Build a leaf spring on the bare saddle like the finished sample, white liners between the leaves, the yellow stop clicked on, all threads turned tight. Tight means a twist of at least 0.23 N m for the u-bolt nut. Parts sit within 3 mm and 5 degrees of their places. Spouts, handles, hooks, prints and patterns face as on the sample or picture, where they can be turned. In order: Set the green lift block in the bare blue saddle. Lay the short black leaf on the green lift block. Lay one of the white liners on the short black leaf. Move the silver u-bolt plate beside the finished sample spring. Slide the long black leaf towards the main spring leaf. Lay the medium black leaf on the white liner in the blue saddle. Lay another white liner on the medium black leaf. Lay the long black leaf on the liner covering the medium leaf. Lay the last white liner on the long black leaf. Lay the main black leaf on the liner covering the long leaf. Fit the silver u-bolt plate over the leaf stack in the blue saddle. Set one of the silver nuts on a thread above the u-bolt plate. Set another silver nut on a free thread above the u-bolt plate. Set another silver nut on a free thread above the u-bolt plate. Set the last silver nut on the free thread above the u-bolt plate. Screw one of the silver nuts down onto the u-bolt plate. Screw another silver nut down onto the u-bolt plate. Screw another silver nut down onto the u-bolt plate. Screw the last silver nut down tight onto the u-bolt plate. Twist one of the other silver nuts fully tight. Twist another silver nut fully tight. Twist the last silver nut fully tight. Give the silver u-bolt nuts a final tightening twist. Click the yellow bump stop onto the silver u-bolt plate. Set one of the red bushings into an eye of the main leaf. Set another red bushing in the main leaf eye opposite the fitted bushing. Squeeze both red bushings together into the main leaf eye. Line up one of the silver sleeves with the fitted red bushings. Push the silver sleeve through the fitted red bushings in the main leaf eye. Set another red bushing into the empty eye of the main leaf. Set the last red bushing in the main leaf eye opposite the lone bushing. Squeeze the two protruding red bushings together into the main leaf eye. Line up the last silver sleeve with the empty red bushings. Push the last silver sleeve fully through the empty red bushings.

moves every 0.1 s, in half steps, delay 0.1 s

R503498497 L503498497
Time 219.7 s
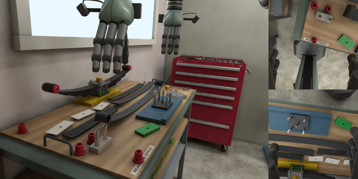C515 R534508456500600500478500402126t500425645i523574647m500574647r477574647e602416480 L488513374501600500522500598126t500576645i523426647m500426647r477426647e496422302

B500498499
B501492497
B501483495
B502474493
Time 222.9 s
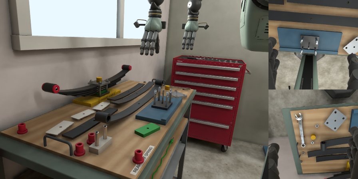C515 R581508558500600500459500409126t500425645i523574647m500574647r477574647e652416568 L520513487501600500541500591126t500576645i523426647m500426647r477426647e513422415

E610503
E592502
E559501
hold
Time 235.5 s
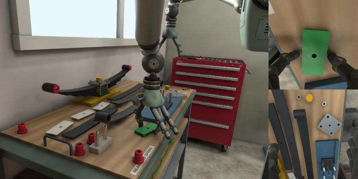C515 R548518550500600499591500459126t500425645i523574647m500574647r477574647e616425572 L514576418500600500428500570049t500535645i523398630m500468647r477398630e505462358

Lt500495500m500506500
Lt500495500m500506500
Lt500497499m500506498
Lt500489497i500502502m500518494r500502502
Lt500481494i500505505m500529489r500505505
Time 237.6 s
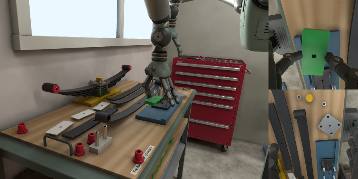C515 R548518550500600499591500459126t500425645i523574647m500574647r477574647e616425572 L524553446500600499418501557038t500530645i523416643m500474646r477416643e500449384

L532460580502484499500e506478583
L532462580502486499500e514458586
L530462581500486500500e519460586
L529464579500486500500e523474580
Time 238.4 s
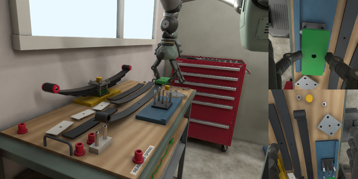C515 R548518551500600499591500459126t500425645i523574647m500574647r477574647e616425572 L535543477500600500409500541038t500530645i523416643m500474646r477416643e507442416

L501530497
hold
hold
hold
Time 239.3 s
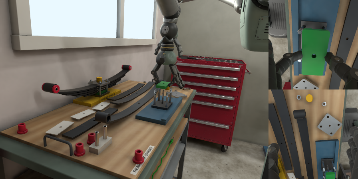C515 R548518551500600499591500459126t500425645i523574647m500574647r477574647e616425572 L535547477500600500409501540038t500530645i523416643m500474646r477416643e506445417

hold
hold
L501502497
L503508497
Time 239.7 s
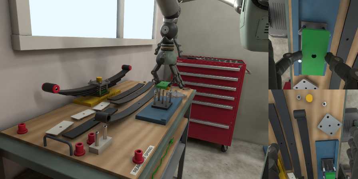C515 R548518550500600499591500459126t500425645i523574647m500574647r477574647e616425572 L535547477500600500409500540038t500530645i523416643m500474646r477416643e506445417

L504512494
L504512494
L503512497
L501514497
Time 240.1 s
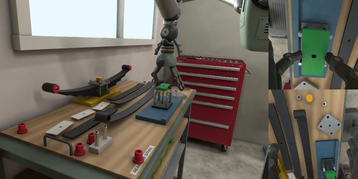C515 R548518550500600499591500459126t500425645i523574647m500574647r477574647e616425572 L535550476500600500409500540038t500530645i523416643m500474646r477416643e506447417

L501522497
L501530497
L501540497
L503548497
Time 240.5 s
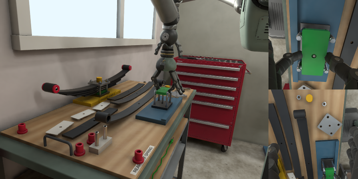C515 R548518551500600499591500459126t500425645i523574647m500574647r477574647e616425572 L535556476500600500408501540038t500530645i523416643m500474646r477416643e506452418

L501550497
L501546497
L501530497
L501516497
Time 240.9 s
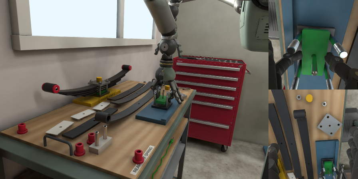C515 R548518551500600499591500459126t500425645i523574647m500574647r477574647e616425572 L535567476501600499409501540038t500530645i523416643m500474646r477416643e507459420

hold
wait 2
L501500497t500483495i500496497m500524491r500496497
Lt500494499i500498499m500509498r500498499
Lt500501500i500499500m500500501r500499500
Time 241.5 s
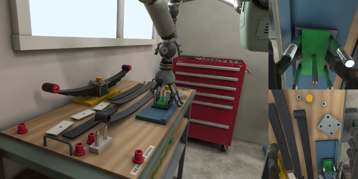C515 R548518550500600499591500459126t500425645i523574647m500574647r477574647e616425572 L535568476501600500409501540039t500530645i523417644m500474646r477417644e507459420

Lm500499500
Lt500501500
Lm500499500
Lt500503500i500497498m500496500r500497498
Lt500506500i500492495m500492500r500492495
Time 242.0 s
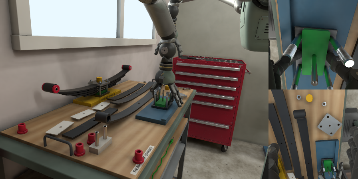C515 R548518550500600499591500459126t500425645i523574647m500574647r477574647e616425572 L535568476501600500408501540044t500533645i523416643m500472646r477416643e507459420

Lt500507500i500489493m500491500r500489493
Lt500505500i500491493m500491500r500491493
L501494497t500501500i500494496m500493500r500494496
Re496502500 L501470497t500499500m500495501e501474502
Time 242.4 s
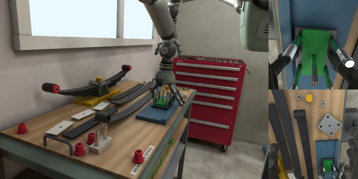C515 R548518550500600499591500459126t500425645i523574647m500574647r477574647e616425572 L535568476501600500409501540058t500538645i523407637m500463646r477407637e507459420

L501448497i500490492m500500501r500490492
L503460497i500494495m500503500r500494495
L503486497i500494495m500504500r500494495
hold
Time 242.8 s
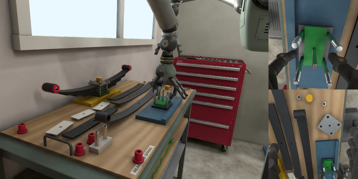C515 R548518550500600499591500459126t500425645i523574647m500574647r477574647e616425572 L536561476500600500409500540056t500537645i523399631m500463647r477399631e506453419

L499498498
hold
hold
Lt500501501i500501501m500498501r500501501
Lt500511503i500508506m500489502r500508506
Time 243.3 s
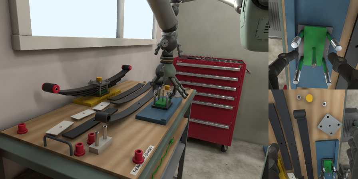C515 R548518550500600499591500459126t500425645i523574647m500574647r477574647e616425572 L535561476500600500409501540056t500537645i523398630m500464647r477398630e506453419

Lt500522503i500518512m500480502r500518512
Lt500532501i500524515m500469500r500524515
Lt500529498i500520511m500471498r500520511
hold
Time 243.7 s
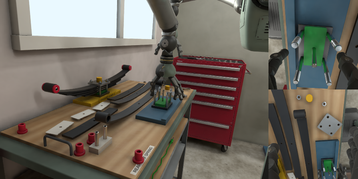C515 R548518550500600499591500459126t500425645i523574647m500574647r477574647e616425572 L535561476500600500409501540114t500566648i523420644m500434649r477420644e506453419

Lt500510497
hold
hold
R492506486502500499500t500503500i500497500m500497500r500497500 L501478497i500501500r500501500
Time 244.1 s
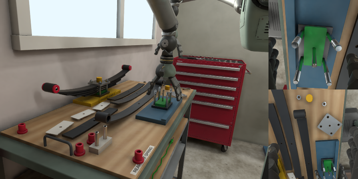C515 R548518550500600499591500459126t500425645i523574647m500574647r477574647e616425572 L535561476500600500409501540126t500574645i523425647m500426647r477425647e506453419

R480516474t500507500i500493500m500493500r500493500 L501454497
R468526462t500510500i500491500m500491500r500491500 L495434494
R459534453t500510500i500490500m500490500r500490500e436504478 L484428489t500498500i500502500m500502500r500502500
R451540445503500501500t500509500i500490500m500490500r500490500 L462448478498500501500t500495500i500505500m500505500r500505500
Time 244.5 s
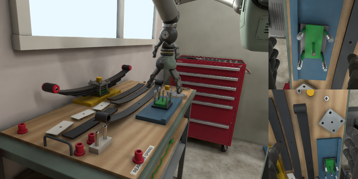C515 R541524543501600500591499459112t500434646i523564647m500564647r477564647e605426569 L534548475500600500409500540126t500575645i523427647m500427647r477427647e506445415

R445542441t500507500i500489500m500489500r500489500 L440476463t500492500i500508500m500508500r500508500
R444544438t500506499i500489499m500489499r500489499 L422498454497500499500t500490500i500510500m500510500r500510500
R444544439t500506499i500489499m500489499r500489499 L414510451t500490500i500510500m500510500r500510500
R447544440502500499500t500507500i500489500m500489500r500489500 L414514449t500492500i500510500m500510500r500510500
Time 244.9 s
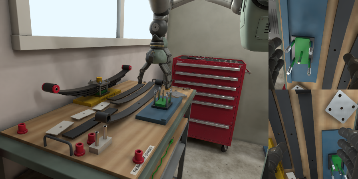C515 R529534531501600501591500459091t500442645i523550646m500550646r477550646e587430561 L517547467500600498409501541109t500564645i523438647m500438647r477438647e503443403

R448544442t500508499i500489500m500489500r500489500 L415514448498502501500t500493500i500511500m500510500r500511500e492500453
R447544440t500509499i500489500m500489500r500489500 L414514449t500494500i500511500m500510500r500511500e495500460
R447544440501500502500t500510500i500489500m500489500r500489500e433530443 L412514450498500501500t500494500i500511500m500510500r500511500e497502464
R447544440t500510500i500488500m500488500r500488500 L414514449t500493500i500511500m500510500r500511500e496508467
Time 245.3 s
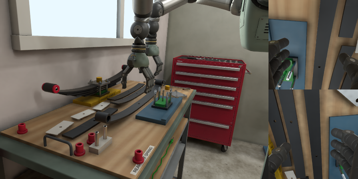C515 R517545518502600502591499459069t500451645i523538646m500538646r477538646e572437549 L498550456501600497409502541090t500557646i523451647m500450647r477451647e501443393

R446544443503500501500t500510500i500488500m500488500r500488500 L414514449497500499500t500492499i500511500m500510499r500511500
R445546441t500510500i500488500m500488500r500488500 L412516450t500491500i500512500m500511500r500512500
R445544441t500510500i500488500m500488500r500488500 L414514451498500501500t500490500i500505500m500511500r500505500
R448544442t500511500i500495500m500495500r500495500 L425510455t500490500i500505500m500505500r500505500
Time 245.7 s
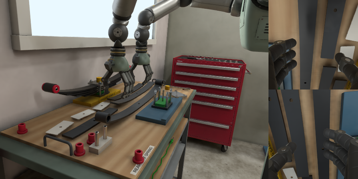C515 R504555505502600503591499459044t500462645i523524647m500524647r477524647e559446534 L478554445502600496409503541069t500549646i523463647m500462647r477463647e501446387

R449542444503500501500t500512500i500495500m500495500r500495500 L438508464498500501500t500490500i500503500m500504500r500503500
R456538450t500512500 L458506475t500491500
R465530461i500499500m500499500r500499500 L476502486t500499500
R478520475t500509498i500494499m500494499r500494499 L491498495t500493499i500506499m500506499r500506499
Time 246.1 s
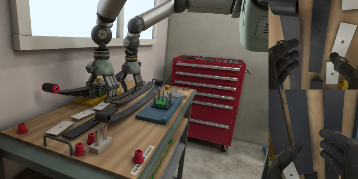C515 R493564494502600504591500459028t500474645i523519647m500519647r477519647e551455518 L467556439502600495409503541056t500539646i523466647m500466647r477466647e501447387

R488512483t500501500i500499500m500499500r500499500 Lt500498500i500501500m500501500r500501500
R495504494t500503500 Lt500497500i500501500m500501500r500501500
Rt500506499i500499500m500499500r500499500 Lt500498500i500498500m500498500r500498500
Rt500516495i500493498m500493498r500493498
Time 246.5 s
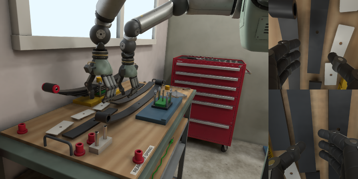C515 R491566491502600504591500459021t500478644i523518646m500518646r477518646e550457514 L467555439501600495409503541051t500537645i523468647m500468647r477468647e501447387

Rt500501500i500501500m500501500r500501500
hold
Ri500505501m500505501r500505501
R504498505
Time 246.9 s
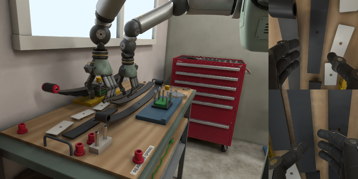C515 R491566491502600504591500459019t500481644i523518646m500518646r477518646e550457514 L467556439501600495409503541051t500536645i523467647m500467647r477467647e501447387

R505498506t500498501 L505498502
L506498504
R505498502
L503498501
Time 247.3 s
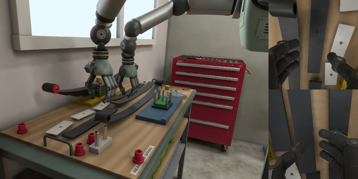C515 R491566492502600504591500459022t500479645i523519646m500519646r477519646e551457515 L467556439501600495409503541051t500536645i523467647m500467647r477467647e501447387

hold
B500501500
B500509500
B500522499
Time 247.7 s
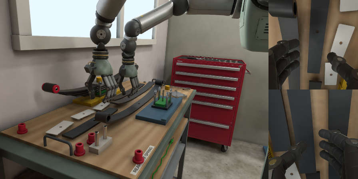C515 R491566492502600504591500459022t500479645i523519646m500519646r477519646e550457514 L467555439501600495409503541051t500536645i523467647m500467647r477467647e500447386

B501536499
B501546499
B501551499
B501551499
